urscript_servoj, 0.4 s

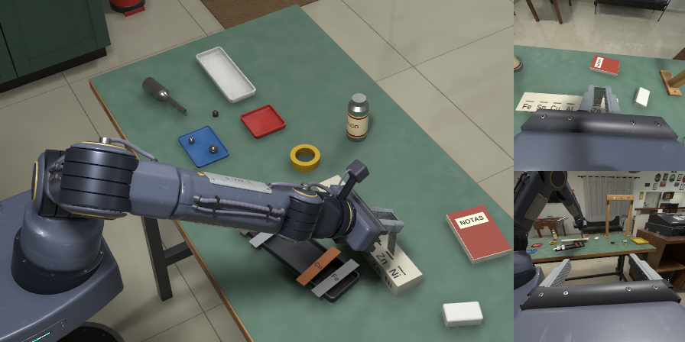R joints 21 23 7 114 68 74 38, 428 -94 1067, 15 99 -7, 99 -14 7, 110. L joints -18 49 -85 103 -22 10 -105, 364 648 983, 1 82 -57, 100 -1 0, 19. Torso joints 488. Camera 1042 75 2049, -61 30 -73, 48 88 -4
servoj([0.3668, 0.4092, 0.1202, 1.9924, 1.1828, 1.2954, 0.6546]) # right
rq_move(0) # right
servoj([-0.3073, 0.8490, -1.4891, 1.7946, -0.3854, 0.1830, -1.8411]) # left
rq_move(212) # left
set_torso([0.488])

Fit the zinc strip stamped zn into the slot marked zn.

servoj([-0.2850, 0.8840, -1.4739, 1.7986, -0.3730, 0.1660, -1.8162]) # left
rq_move(255) # left
